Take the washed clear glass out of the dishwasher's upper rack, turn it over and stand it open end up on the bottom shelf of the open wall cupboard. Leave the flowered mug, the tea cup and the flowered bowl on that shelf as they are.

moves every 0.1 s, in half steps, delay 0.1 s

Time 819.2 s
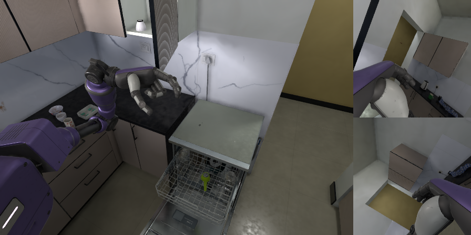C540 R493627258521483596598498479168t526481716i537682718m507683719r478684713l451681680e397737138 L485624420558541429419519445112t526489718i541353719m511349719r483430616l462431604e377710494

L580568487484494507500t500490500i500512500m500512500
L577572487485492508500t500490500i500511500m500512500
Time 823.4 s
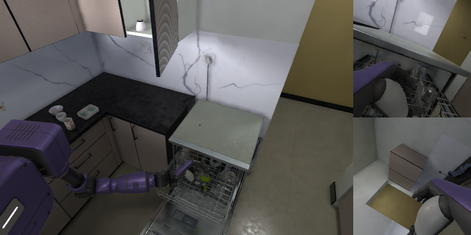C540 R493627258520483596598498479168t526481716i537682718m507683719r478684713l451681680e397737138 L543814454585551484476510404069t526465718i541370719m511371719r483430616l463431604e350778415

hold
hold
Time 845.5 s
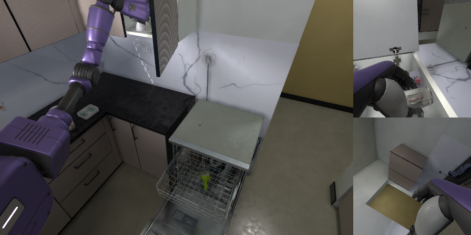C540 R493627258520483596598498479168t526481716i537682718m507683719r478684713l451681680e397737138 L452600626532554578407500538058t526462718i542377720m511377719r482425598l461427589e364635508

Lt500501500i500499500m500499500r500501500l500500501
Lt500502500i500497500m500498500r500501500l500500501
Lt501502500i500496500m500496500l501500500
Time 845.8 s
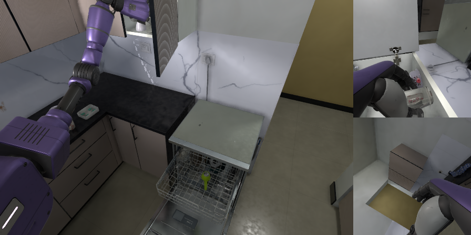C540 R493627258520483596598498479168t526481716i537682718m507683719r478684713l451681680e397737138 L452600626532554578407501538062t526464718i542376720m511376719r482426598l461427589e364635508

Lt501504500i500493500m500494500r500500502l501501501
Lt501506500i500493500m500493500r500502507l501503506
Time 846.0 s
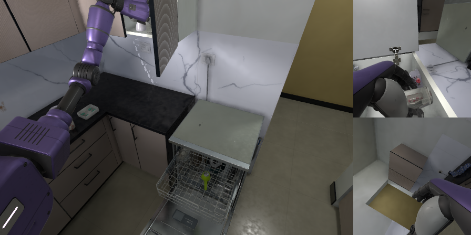C540 R493627258520483596598498479168t526481716i537682718m507683719r478684713l451681680e397737138 L452600626532555578407501538065t526465718i542374720m511374719r482426598l461427589e364635508

Lt500504500r500502506l501502505
Lt500501500r500502511l502503510
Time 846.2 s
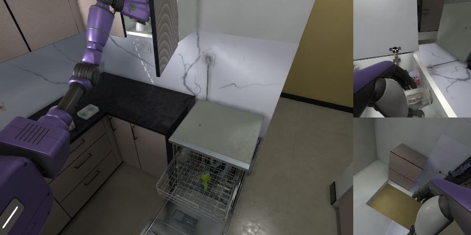C540 R493627258520483596598498479168t526481716i537682718m507683719r478684713l451681680e397737138 L452600626532555578407500538074t527469718i542368720m511369719r483427603l461429593e364635508

hold
L494496495r500501508l500500505
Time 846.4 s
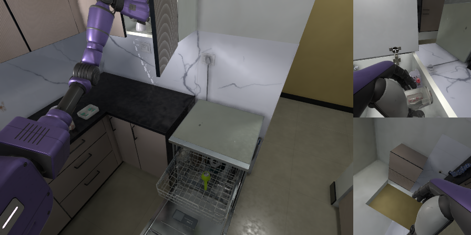C540 R493627258520483596598498479168t526481716i537682718m507683719r478684713l451681680e397737138 L452600626532555578407500538075t527469718i542367720m511368719r483429609l462431598e364635508

L489492482l501500503
L483486467r500500503l501500503
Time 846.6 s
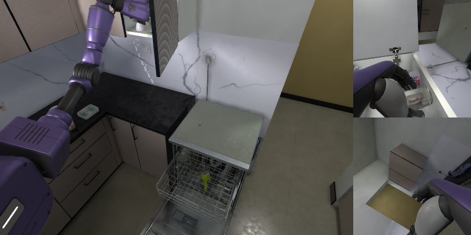C540 R493627258520483596598498479168t526481716i537682718m507683719r478684713l451681680e397737138 L451600625532555578407500537075t527469718i542367720m511368719r483429613l462431601e364635508

L478482455r500500502
L472482444
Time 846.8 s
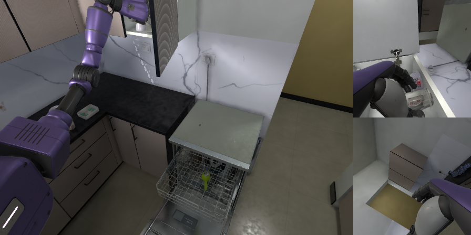C540 R493627258520483596598498479168t526481716i537682718m507683719r478684713l451681680e397737138 L449599621531554578407500537075t527469718i542367720m511368719r483429615l463431603e362639509

L463484429497502500500
L457486415
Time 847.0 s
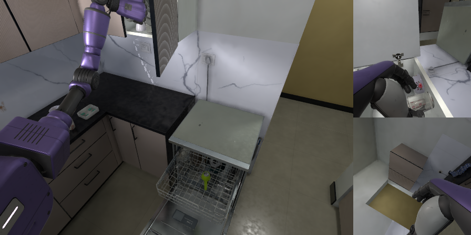C540 R493627258520483596598498479168t526481716i537682718m507683719r478684713l451681680e397737138 L446597614531553579407501537075t527469718i542367720m511368719r483429615l463431604e361643509

L452492406
L449496406
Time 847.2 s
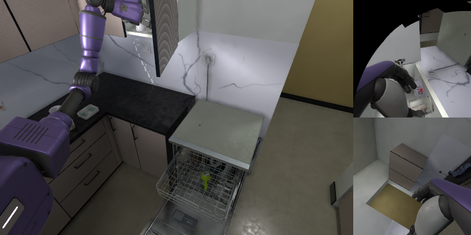C540 R493627259520483596598498479168t526481716i537682718m507683719r478684713l451681680e397737138 L442596605532552579407501537075t527469718i542367720m511368719r483429615l463431604e358650510

L452500414
L461500429
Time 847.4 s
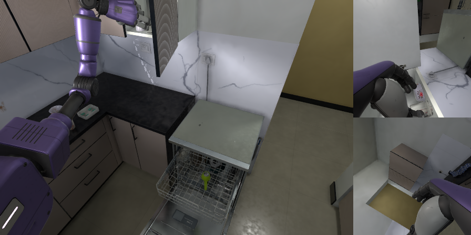C540 R493627258520483596598498479168t526481716i537682718m507683719r478684713l451681680e397737138 L436595594532552580407501537075t527469718i542367720m511368719r483429615l463431604e356656510

L471500448e496496502
L481498467e497486500
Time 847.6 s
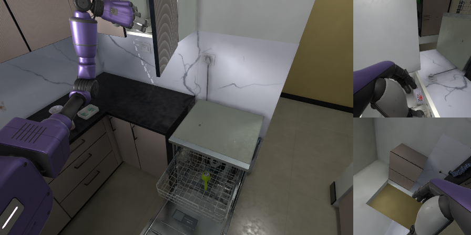C540 R493627258520483596598498479168t526481716i537682718m507683719r478684713l451681680e397737138 L432596587532552579407501537075t527469718i542367720m511368719r483429615l463431604e355660510

L492498485
hold
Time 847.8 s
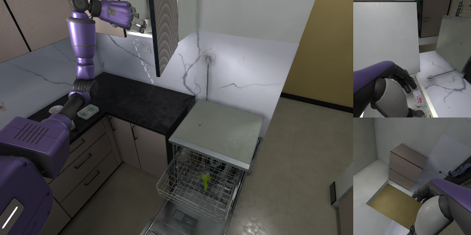C540 R493627258520483596598498479168t526481716i537682718m507683719r478684713l451681680e397737138 L431596584532553579407501537075t527469718i542367720m511368719r483429615l463431604e354661510

hold
hold
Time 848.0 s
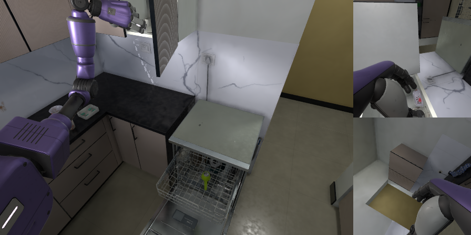C540 R493627258520483596598498479168t526481716i537682718m507683719r478684713l451681680e396737138 L431596584532554578407501538075t527469718i542367720m511368719r483429615l463431604e354660510

hold
hold
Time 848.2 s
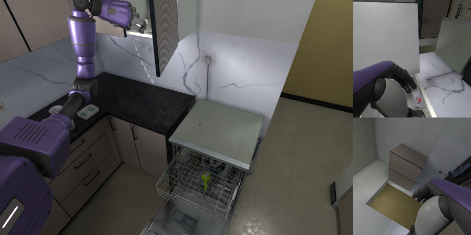C540 R493627258520483596598498479168t526481716i537682718m507683719r478684713l451681680e396737138 L431596584532555577407501538075t527469718i542367720m511368719r483429615l463431604e354659510

hold
hold
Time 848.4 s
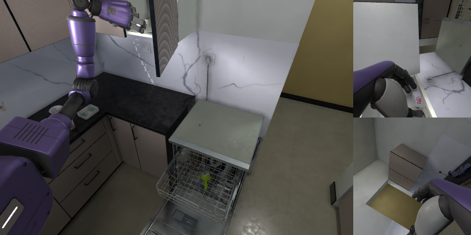C540 R493627258520483596598498479168t526481716i537682718m507683719r478684713l451681680e396737138 L431596584532555577407501538075t527469718i542367720m511368719r483429615l463431604e354659510

hold
L494498500
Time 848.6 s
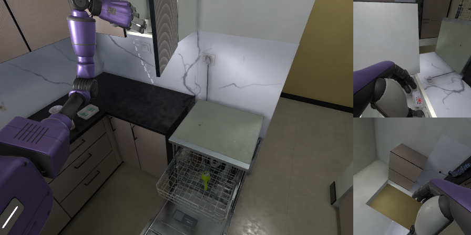C540 R493627258520483596598498479168t526481716i537682718m507683719r478684713l451681680e396737138 L431596584532555577407501538075t527469718i542367720m511368719r483429615l463431604e354659510

hold
hold
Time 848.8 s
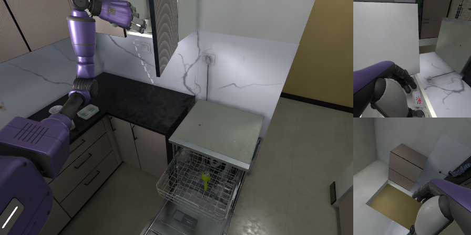C540 R493627258520483596598498479168t526481716i537682718m507683719r478684713l451681680e396737138 L431596584532555577407501538075t527469718i542367720m511368719r483429615l463431604e354659510

L497498500
hold
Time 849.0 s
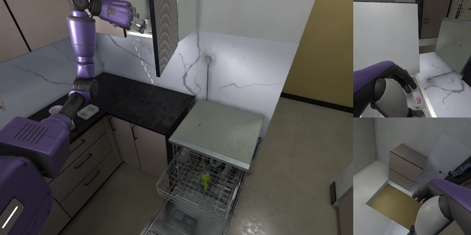C540 R493627258520483596598498479168t526481716i537682718m507683719r478684713l451681680e396737138 L431596584532555577407501538075t527469718i542367720m511368719r483429615l463431604e354659510

done
